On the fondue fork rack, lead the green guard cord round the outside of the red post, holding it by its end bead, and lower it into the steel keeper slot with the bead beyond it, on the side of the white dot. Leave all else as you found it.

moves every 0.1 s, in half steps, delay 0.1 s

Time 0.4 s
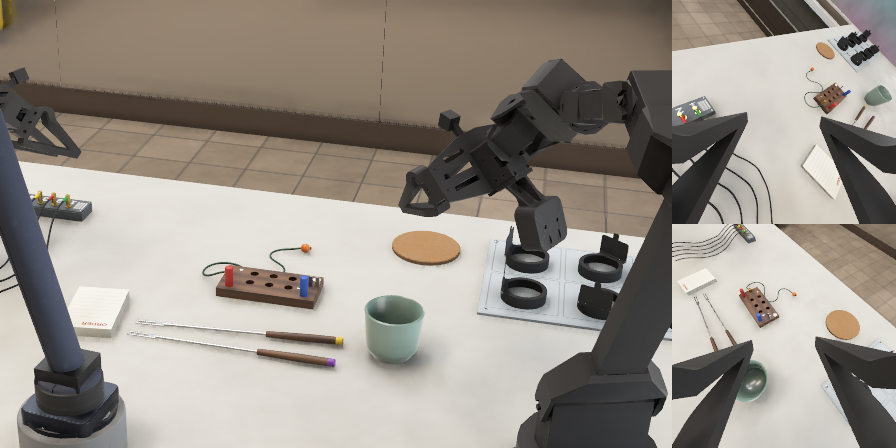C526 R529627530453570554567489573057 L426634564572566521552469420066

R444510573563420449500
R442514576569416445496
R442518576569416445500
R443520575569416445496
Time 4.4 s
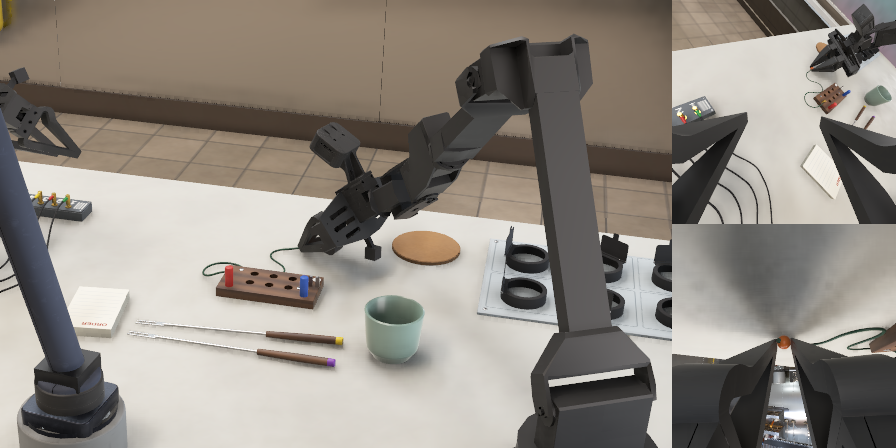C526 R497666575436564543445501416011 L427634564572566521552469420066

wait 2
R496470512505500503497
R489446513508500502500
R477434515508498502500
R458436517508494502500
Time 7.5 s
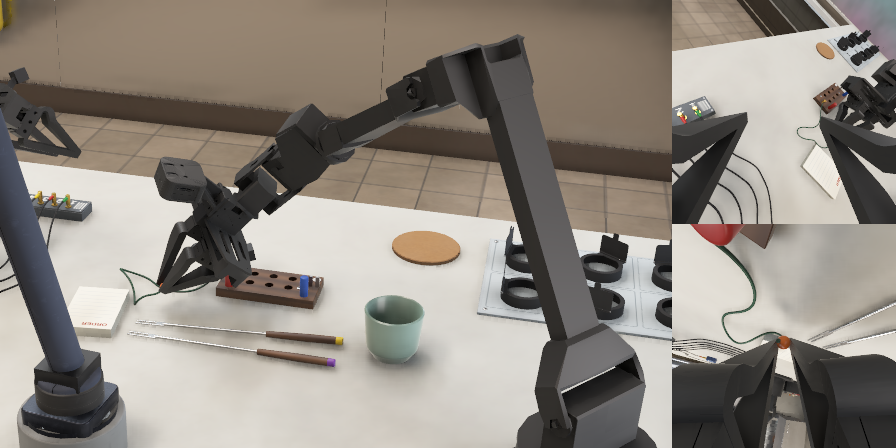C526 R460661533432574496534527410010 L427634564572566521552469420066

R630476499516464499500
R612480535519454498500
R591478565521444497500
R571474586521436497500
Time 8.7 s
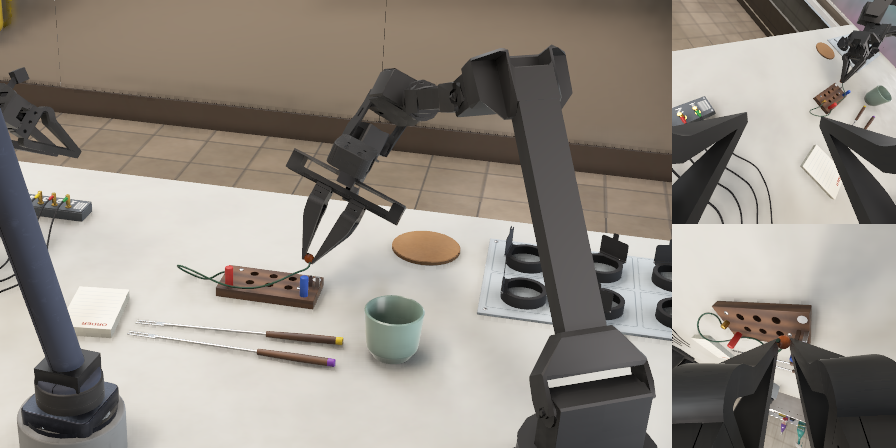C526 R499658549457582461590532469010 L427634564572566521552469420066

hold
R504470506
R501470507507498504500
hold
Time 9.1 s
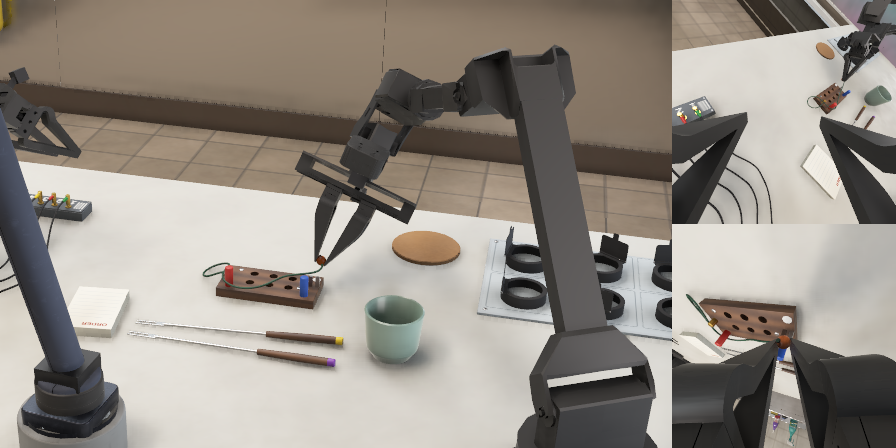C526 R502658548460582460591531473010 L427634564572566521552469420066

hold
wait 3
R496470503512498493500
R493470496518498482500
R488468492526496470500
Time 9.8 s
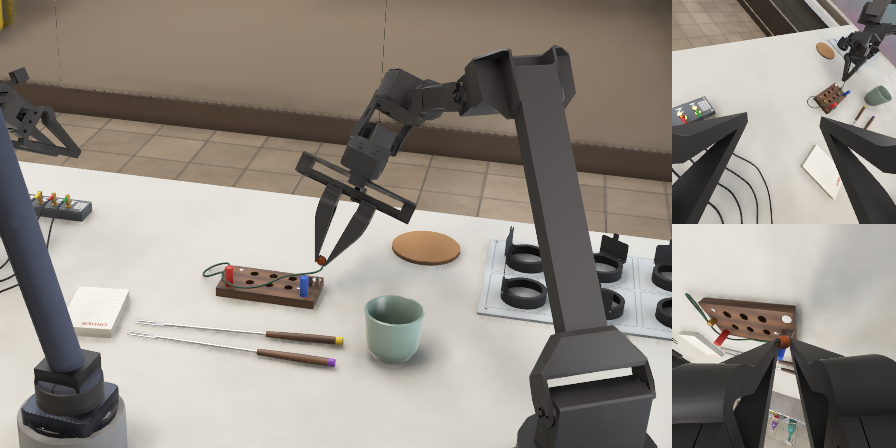C526 R502658548460583460591531473010 L427634564572566521552469420066

R483468489528494465500
R485470490530494461500
R489472495530496461500
R494472499530496461500
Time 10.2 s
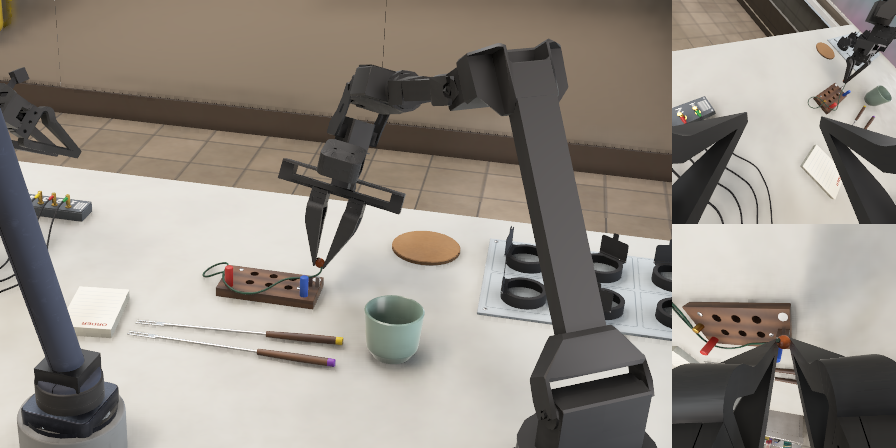C526 R501659547478592468596515477010 L427634564572566521552469420066

R493474501532496462500
R494478504530496461500
R491482505529496463500
R492482507524496474500
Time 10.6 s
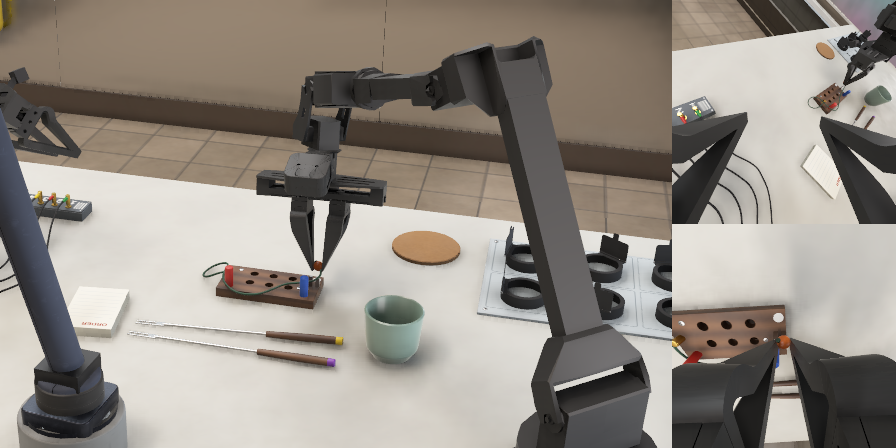C526 R501659546503598482598493479010 L427634564572566521552469420066

hold
hold
hold
hold
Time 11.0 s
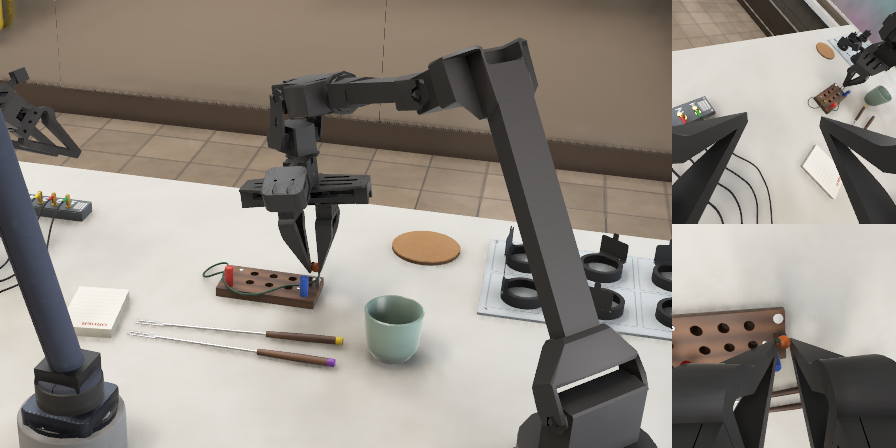C526 R500660546513598488597485481010 L427634564572566521552469420066

R498480517505502503500
R498482526
R497486532
R497494534
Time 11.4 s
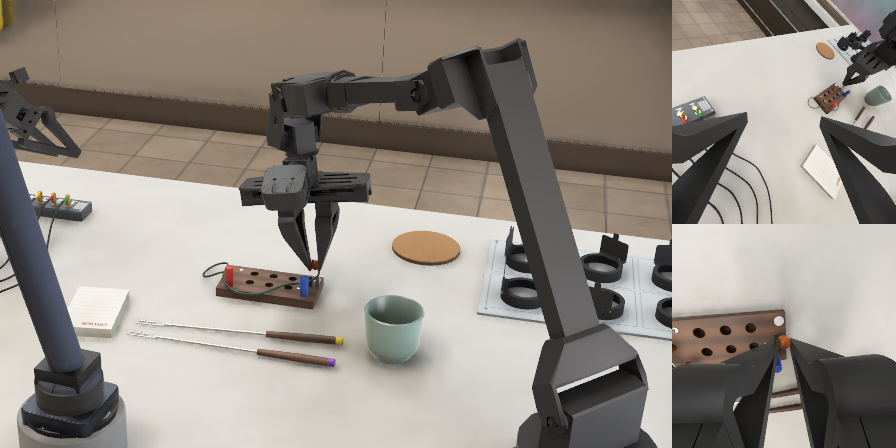C526 R500659547513599489597485480010 L427634564572566521552469420066

R497498530498504508500
R497500525491506513500
R497498519480510522500
R504496515472514529500
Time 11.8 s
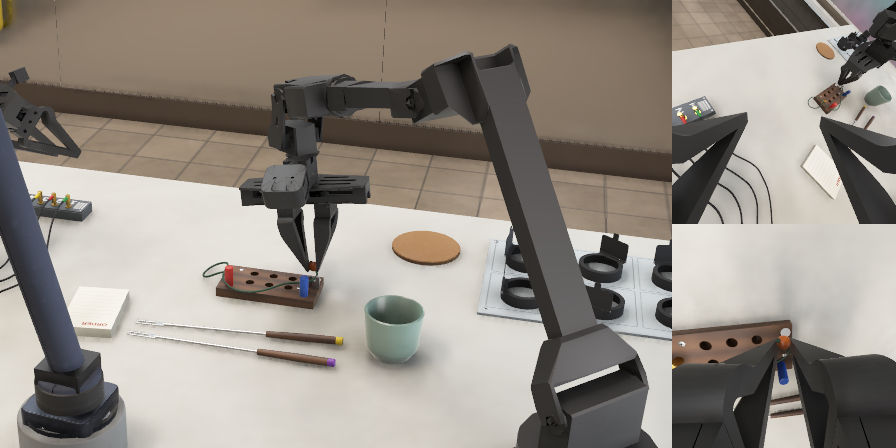C526 R499662549508598483597488479010 L427634564572566521552469420066

R505492513468516533500
R505490512469516536500
R501486512478512527500
hold
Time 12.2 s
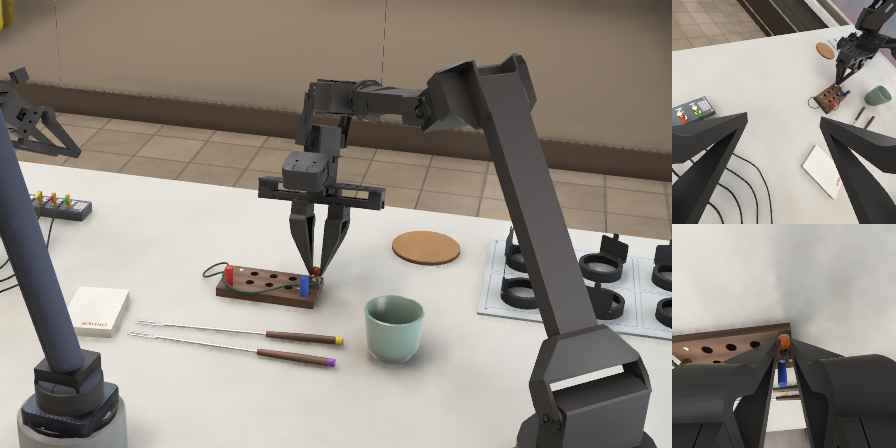C526 R501663550491593465596499472010 L427634564572566521552469420066

hold
hold
R492480503
R492478498504498504517
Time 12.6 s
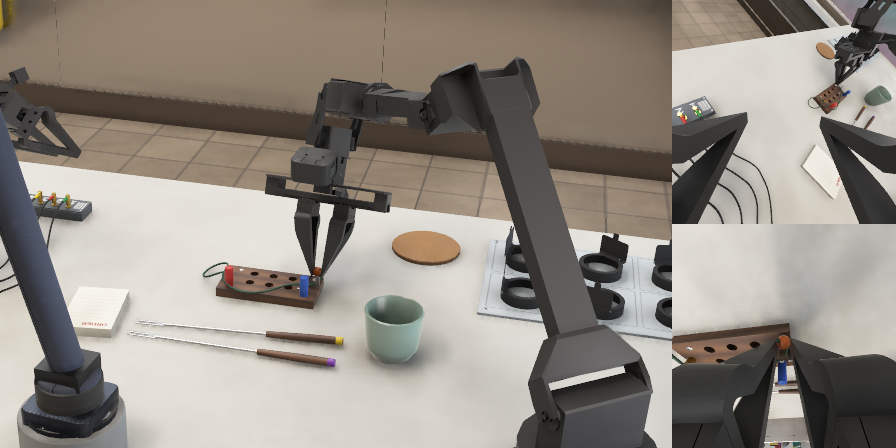C526 R501663550488592463596500471010 L427634564572566521552469420066

hold
hold
hold
hold
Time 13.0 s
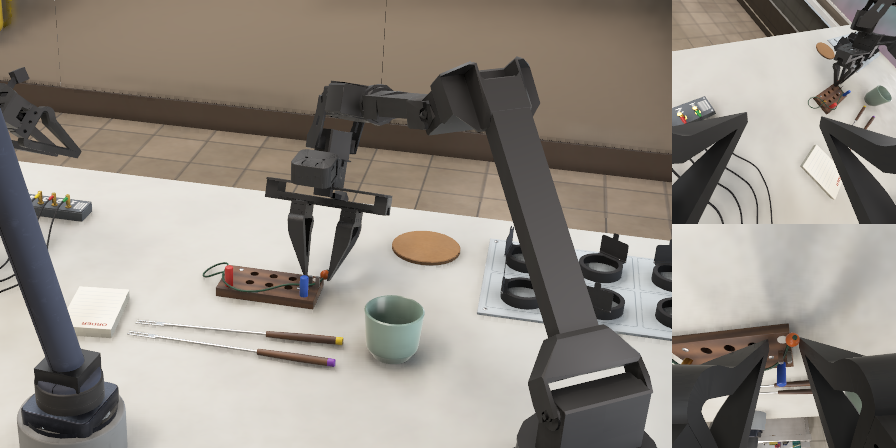C526 R501664549488592462596500471027 L427634564572566521552469420066

R492468503
R491464505507500504504
R493446510509500504500
R495426515510500507506
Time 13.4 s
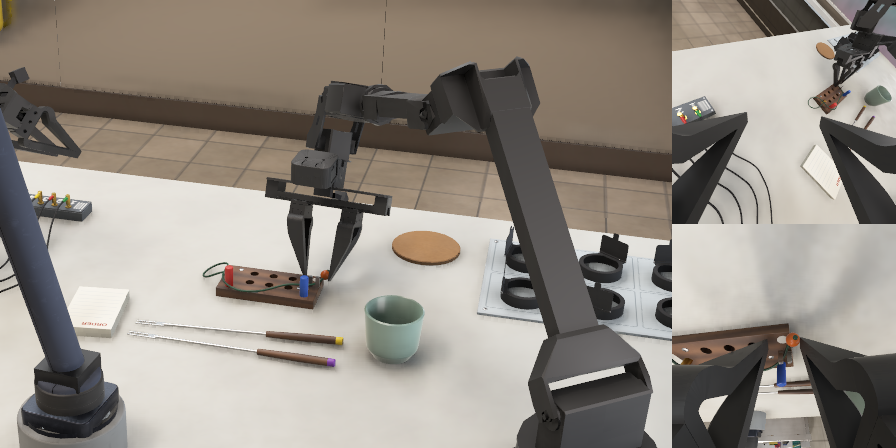C526 R501664549488592462596500471031 L427634564572566521552469420066

R500402518510504507500
R510384516507510508504
R528378498501530512500
R544380479494548517503
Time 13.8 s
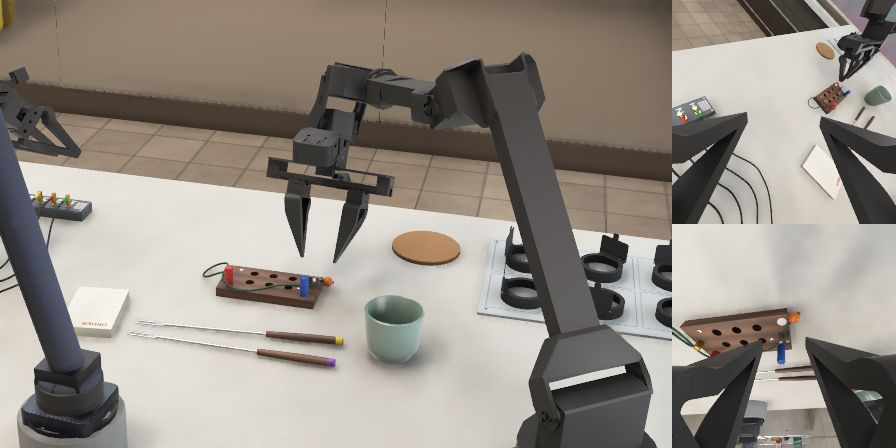C526 R502654549485591462594501467039 L427634564572566521552469420066

R553390466489564522500
R553406459487570527500
R548422461489574530500
R543432463495574533503
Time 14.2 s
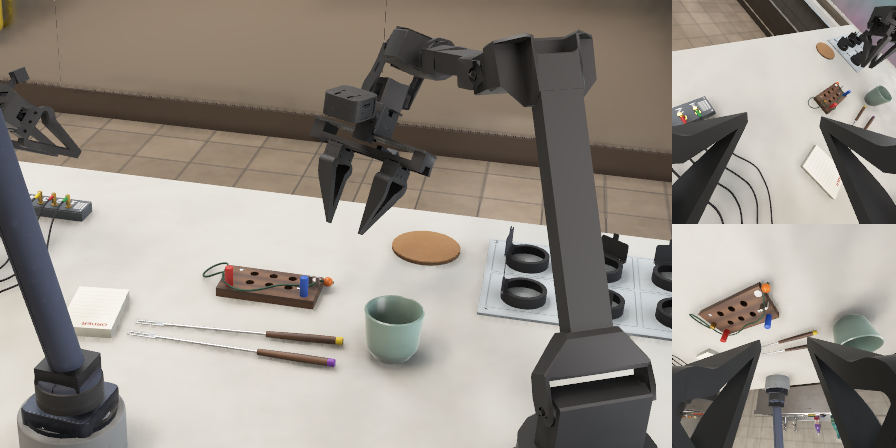C526 R509643544466586462580505440042 L427634564572566521552469420066

R537440465499576533500
R536446468502576532500
R531454473506570529500
R528462478507562526500
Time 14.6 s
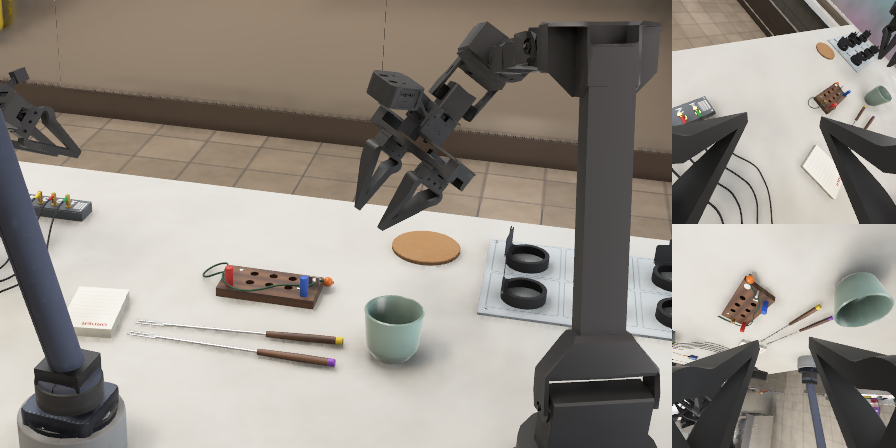C526 R516637538440577478548513413045 L427634564572566521552469420066

R518470486508544520500
R510474494
hold
R500480500
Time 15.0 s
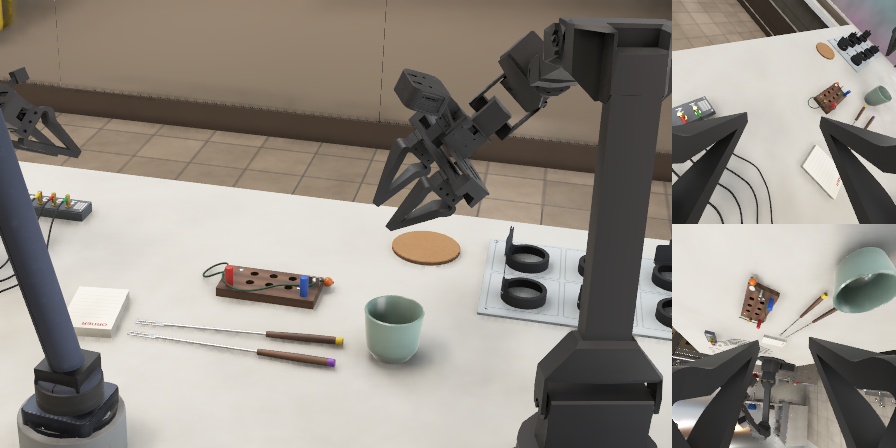C526 R519635536430571494526517405045 L427634564572566521552469420066

hold
hold
hold
hold
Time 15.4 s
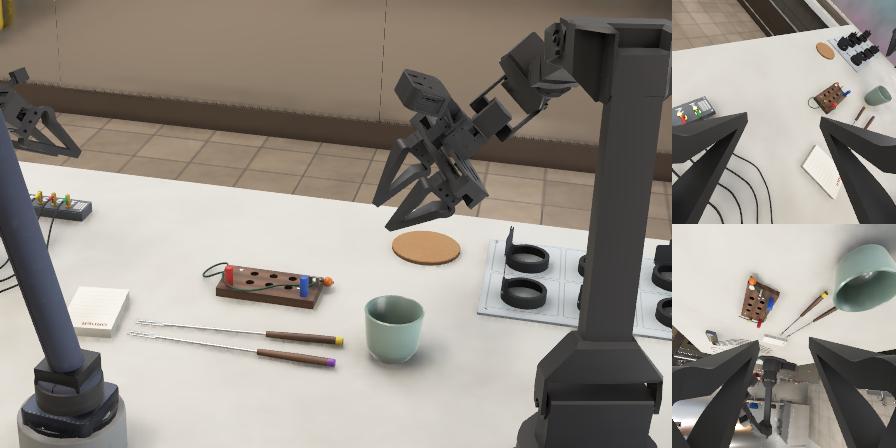C526 R518635535430571495525517405045 L427634564572566521552469420066

hold
hold
hold
hold
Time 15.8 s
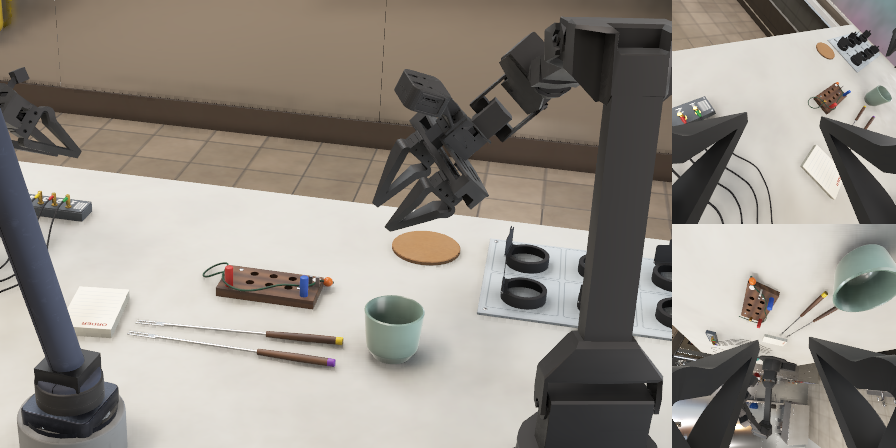C526 R518635535430571495525517405045 L427634564572566521552469420066

done
